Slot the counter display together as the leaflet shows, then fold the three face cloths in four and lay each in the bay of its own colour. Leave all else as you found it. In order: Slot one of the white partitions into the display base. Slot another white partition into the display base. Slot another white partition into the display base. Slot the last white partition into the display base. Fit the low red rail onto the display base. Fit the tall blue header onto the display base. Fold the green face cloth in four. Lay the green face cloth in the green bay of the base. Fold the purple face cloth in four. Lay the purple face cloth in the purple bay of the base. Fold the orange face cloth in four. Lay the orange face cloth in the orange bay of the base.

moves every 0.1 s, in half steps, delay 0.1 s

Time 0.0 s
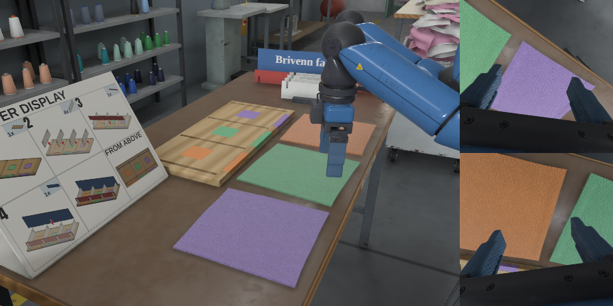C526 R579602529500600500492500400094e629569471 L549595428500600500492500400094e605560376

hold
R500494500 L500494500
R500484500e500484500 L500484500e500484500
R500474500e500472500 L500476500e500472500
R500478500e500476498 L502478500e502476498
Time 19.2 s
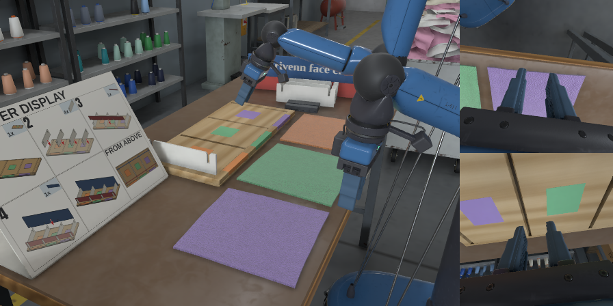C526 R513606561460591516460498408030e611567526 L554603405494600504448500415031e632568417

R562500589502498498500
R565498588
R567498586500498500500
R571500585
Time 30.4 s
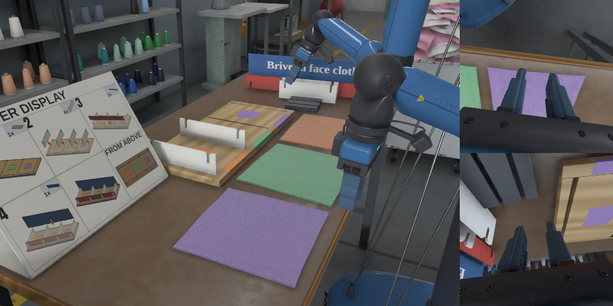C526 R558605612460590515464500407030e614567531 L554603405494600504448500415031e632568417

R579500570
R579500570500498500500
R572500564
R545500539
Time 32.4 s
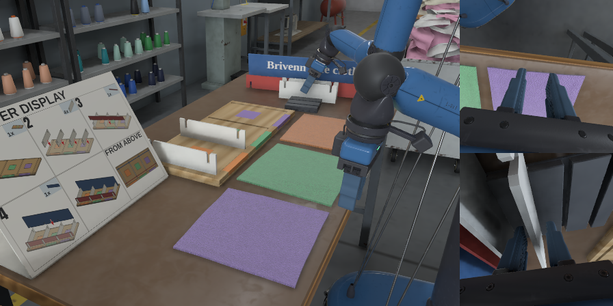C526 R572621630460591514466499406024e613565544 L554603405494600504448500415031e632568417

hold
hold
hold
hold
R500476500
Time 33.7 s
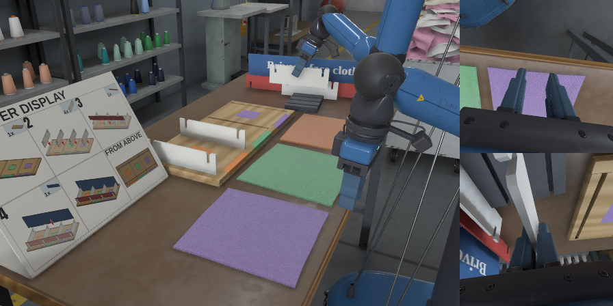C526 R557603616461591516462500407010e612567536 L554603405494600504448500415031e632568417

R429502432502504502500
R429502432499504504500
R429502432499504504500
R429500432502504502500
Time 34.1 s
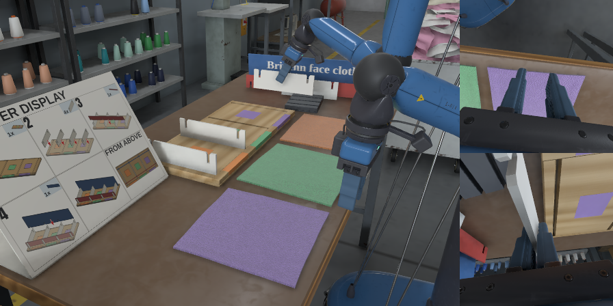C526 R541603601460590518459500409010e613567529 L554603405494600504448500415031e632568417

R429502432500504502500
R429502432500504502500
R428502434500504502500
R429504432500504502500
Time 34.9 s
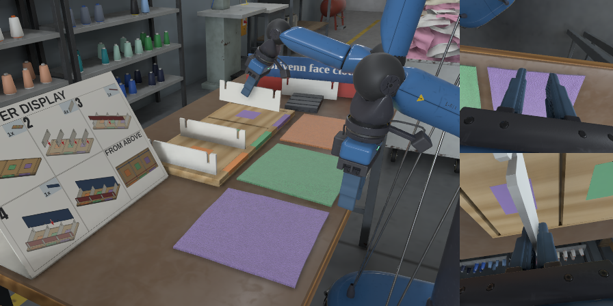C526 R510608572460589522453500412010e607567529 L554603405494600504448500415031e632568417

R450530453
R472520472
hold
hold
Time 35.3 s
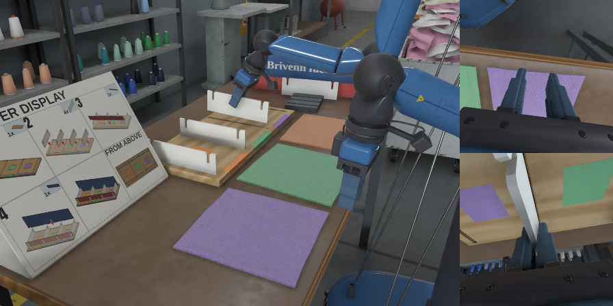C526 R503612565460589521453500412010e603566529 L554603405494600504448500415031e632568417

R502498500
R502502500
R502514500502500500500
R502526500
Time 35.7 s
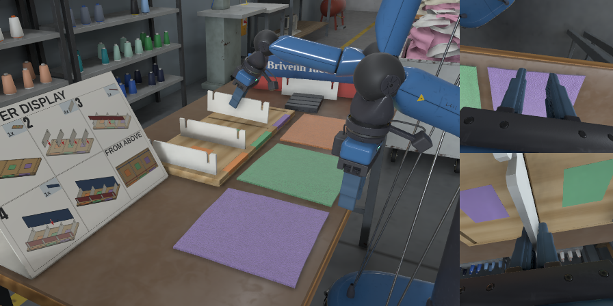C526 R503613565460589522453500412010e603566528 L554603405494600504448500415031e632568417

R502522500
R502514500
R504508499
R506506497
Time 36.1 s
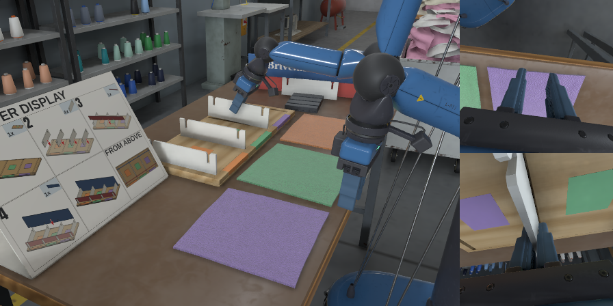C526 R504617565459589522453500412010e604566528 L554603405494600504448500415031e632568417

R504508499500498498500
R502512498
R500516500499500494500
R498516502497500494500
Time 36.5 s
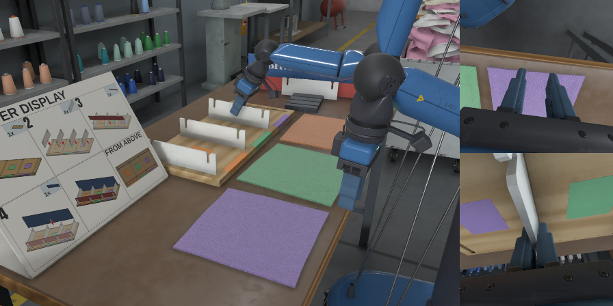C526 R504620565461590522453501412010e603566528 L554603405494600504448500415031e632568417

R498510502497500495500
hold
hold
R502502500500500500520
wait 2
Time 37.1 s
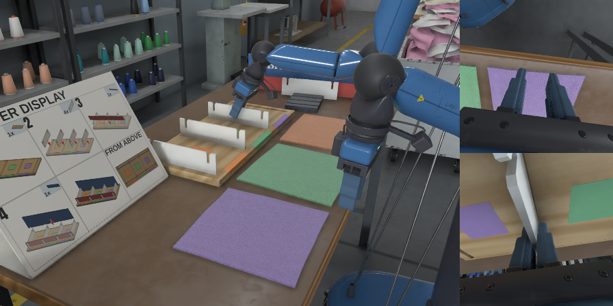C526 R504621565463591520453500412010e602566529 L554603405494600504448500415031e632568417

hold
R500500500
hold
hold
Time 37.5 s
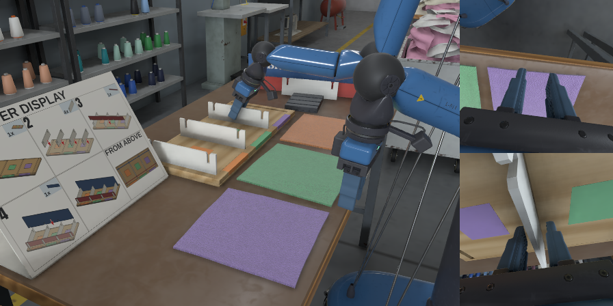C526 R504621565463591520453501412030e602566529 L554603405494600504448500415031e632568417

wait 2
R500454500
R505412505
R530426530500498500500
R559462557
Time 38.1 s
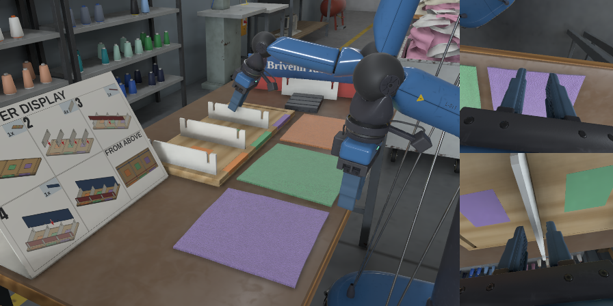C526 R505610566462590520454500411030e603566529 L554603405494600504448500415031e632568417

R575484569500496500500
R579494574500496500500
R578498575500496500500
R576498575500496498500
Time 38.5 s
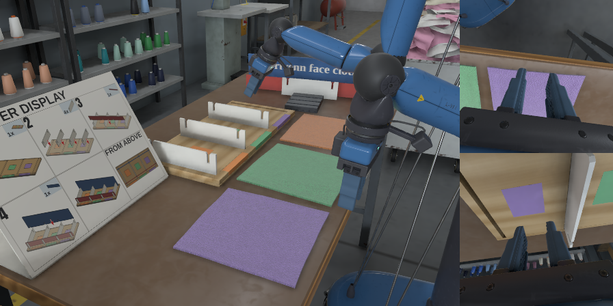C526 R521606582462590519456500410030e611567529 L554603405494600504448500415031e632568417

R576498575500496498500
R576498575
R578500575500498500500
R579500574500496500500
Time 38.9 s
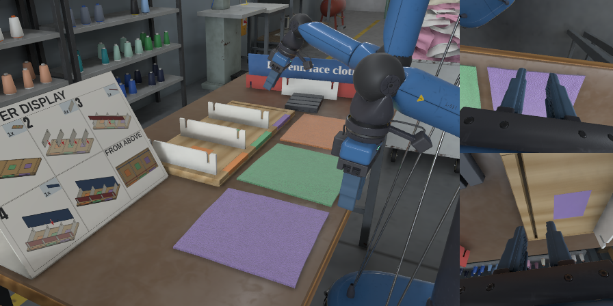C526 R538606598461591517459500409030e613567529 L554603405494600504448500415031e632568417

R578498575
R576498575500498498500
R576498575500496498500
R578498575500496500500
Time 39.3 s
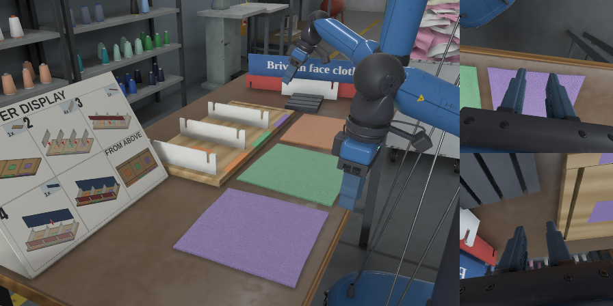C526 R556606615461591516462499408030e612567536 L554603405494600504448500415031e632568417

R578498575500496500500
R579498574
R577498573502498498500
R571498568500496498500
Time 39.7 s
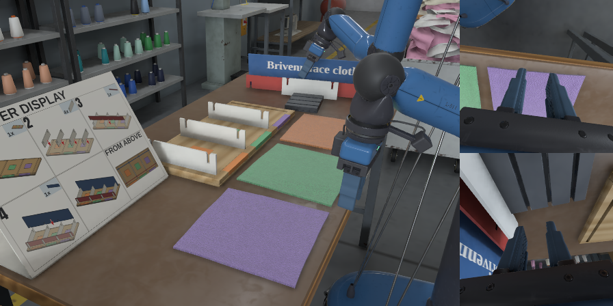C526 R573605632460590515464499407030e613564547 L554603405494600504448500415031e632568417

R545498543
R514498514
hold
R498498498
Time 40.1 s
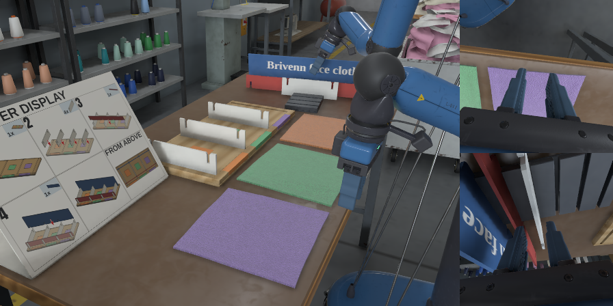C526 R581605639460591514466499406030e614563553 L554602405494600504448500415031e632568417

hold
hold
R492532503
R481562507
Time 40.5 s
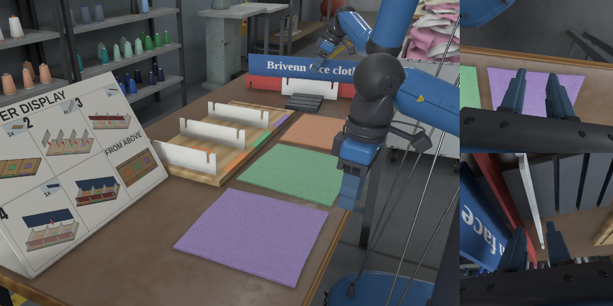C526 R581606639460591514466500406030e613563552 L554603405494600504448500415031e632568417

R477570507
R479564507
R487540504
hold
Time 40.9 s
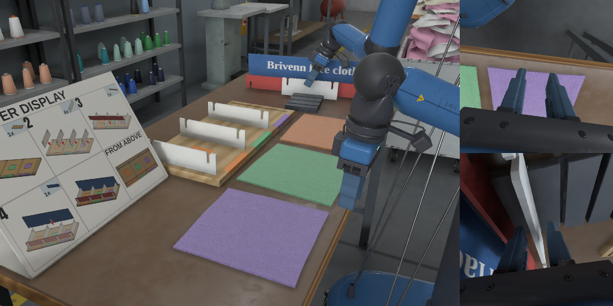C526 R576621641460591513466499406030e612562554 L554603405494600504448500415031e632568417

R500498500
R500498498502502500470
hold
R500500500500500500500
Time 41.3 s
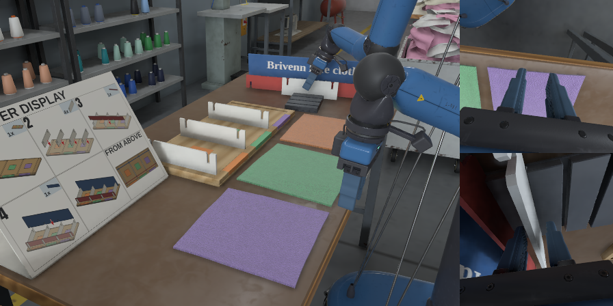C526 R576621641460591515465500406030e612563553 L554603405494600504448500415031e632568417

hold
hold
hold
hold
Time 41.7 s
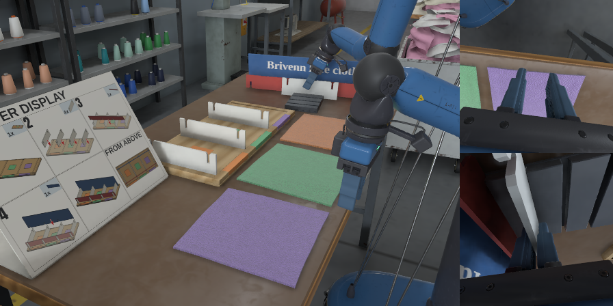C526 R576621641460591514465500406010e612563553 L554603405494600504448500415031e632568417

hold
R500476500
R500448500
R496424497
R487414490
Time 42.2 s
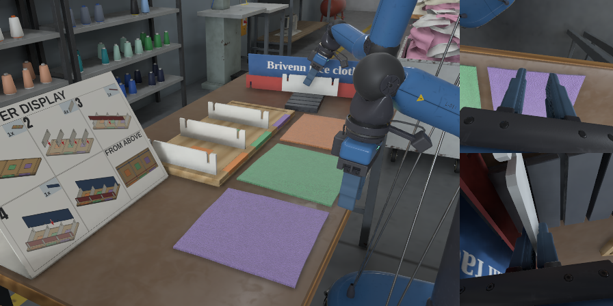C526 R576613641460591515465500406010e612563553 L554603405494600504448500415031e632568417

R460440470500502502500
R432474450500506502500
R417496440500506502500
R415502440501506504500
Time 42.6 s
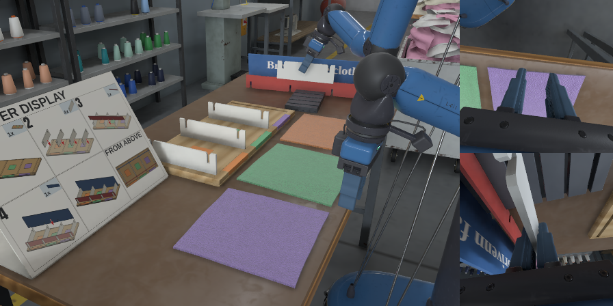C526 R565603633460590516462500407010e610564547 L554603405494600504448500415031e632568417

R415502440501506504500
R418502438501506504500
R418502438500506502500
R417502440500506502500
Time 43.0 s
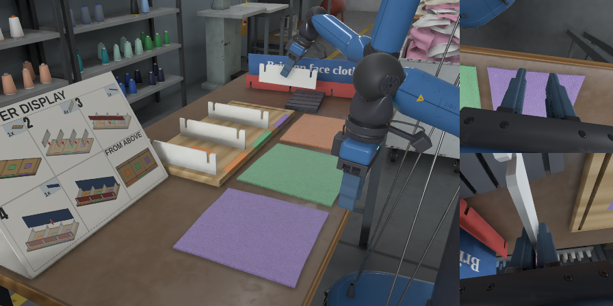C526 R546604619459589519458500409010e608566539 L554603405494600504448500415031e632568417

R421510441501506504500
R425520443501506504500
R434532450
R447538460
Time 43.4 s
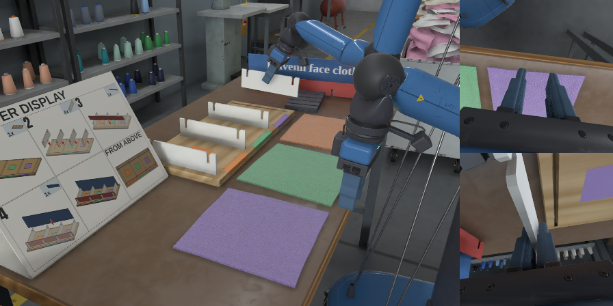C526 R529607607459589522453500412010e606566535 L554603405494600504448500415031e632568417

R469526477
R491508493
hold
hold
